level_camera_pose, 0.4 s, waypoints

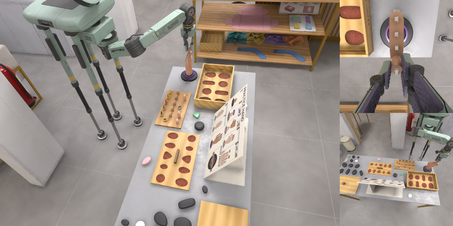R 34 916 1336, 0 100 0, -97 0 25, 16. Base. Camera 1125, -7 75 65, 100 10 0
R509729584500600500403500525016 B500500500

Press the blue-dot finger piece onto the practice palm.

R509728584500600500403500525031
